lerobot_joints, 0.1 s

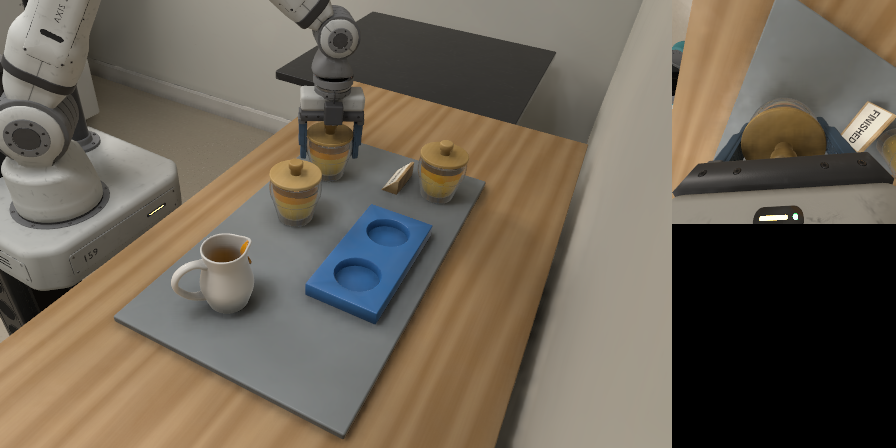R joints -41 22 109 0 48 96, 429 322 865, 0 0 -100, 82 58 0, 86. Torso joints 379. Camera 856 -452 1394, -36 69 -62, 86 50 6
{"j1.pos": -41.1, "j2.pos": 22.3, "j3.pos": 109.1, "j4.pos": 0.0, "j5.pos": 48.5, "j6.pos": 96.0, "grip.pos": 79, "t1.pos": 378.8}

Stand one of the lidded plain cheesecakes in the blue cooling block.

{"j1.pos": -39.9, "j2.pos": 21.5, "j3.pos": 107.6, "j4.pos": -0.1, "j5.pos": 50.9, "j6.pos": 94.8, "grip.pos": 69, "t1.pos": 378.8}
